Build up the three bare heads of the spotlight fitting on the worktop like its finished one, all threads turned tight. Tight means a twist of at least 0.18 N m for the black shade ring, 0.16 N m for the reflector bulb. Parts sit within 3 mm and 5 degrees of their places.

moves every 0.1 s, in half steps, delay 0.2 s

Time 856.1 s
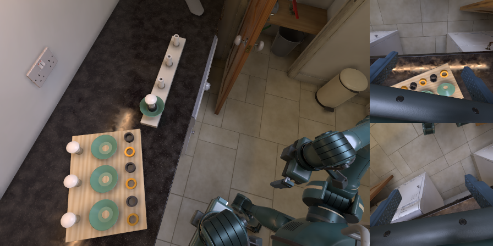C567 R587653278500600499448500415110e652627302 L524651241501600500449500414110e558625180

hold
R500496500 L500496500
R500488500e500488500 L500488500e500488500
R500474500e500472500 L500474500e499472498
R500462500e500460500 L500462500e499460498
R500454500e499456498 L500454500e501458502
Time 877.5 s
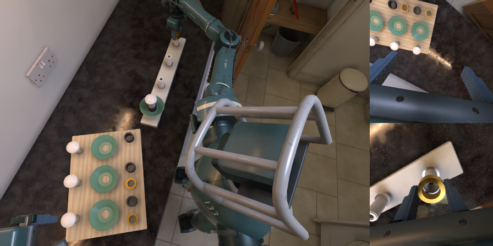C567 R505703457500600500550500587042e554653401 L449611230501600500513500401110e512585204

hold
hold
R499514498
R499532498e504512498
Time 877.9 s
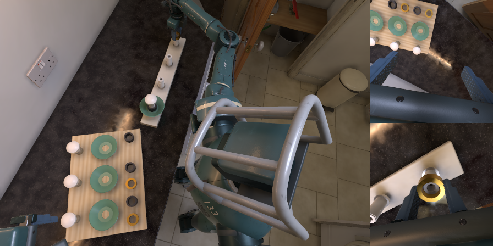C567 R505704457500600500550500587040e554653401 L449611230501600500513500401110e512585204

R502544499e504518498
R500544500
R500540500
R499528498
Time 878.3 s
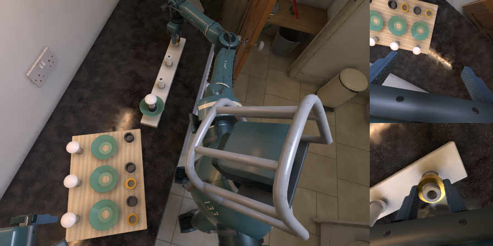C567 R505710457500600500550500587041e555655400 L449611230501600500513500401110e512585203

R500514500
hold
hold
hold
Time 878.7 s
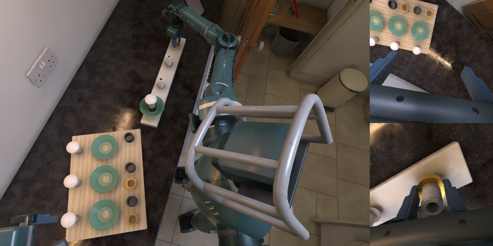C567 R505716457500600500550500587040e554656400 L449611230501600500513500401110e513585203

R500498500500500500518
hold
hold
hold
hold
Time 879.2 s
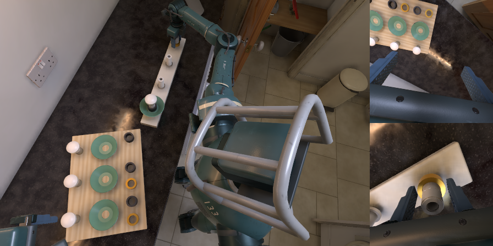C567 R505716457500600500550500587052e554656400 L449611230501600500513500401110e513585203

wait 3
R500480500
R499454498
R498422496
R492406489
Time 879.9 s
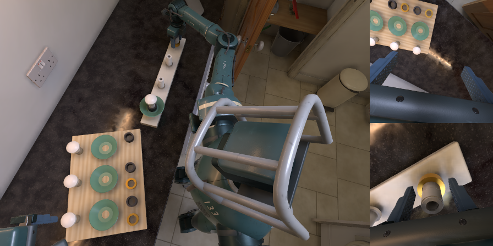C567 R505716457500600500550500587058e554656400 L449611230501600500513500401110e513585203

R465424460e497496499
R439456430
R425486409
R424502398500500500500
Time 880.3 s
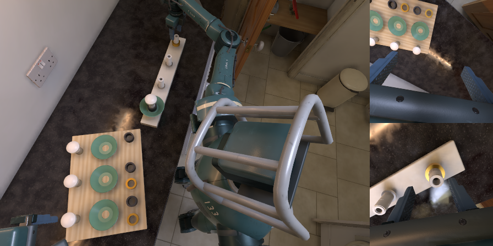C567 R502698453500600500550500587058e555653401 L449611230501600500513500401110e513585203

R427508392
R431508390e488502502
R433510386498500501500e475506504
R436510382
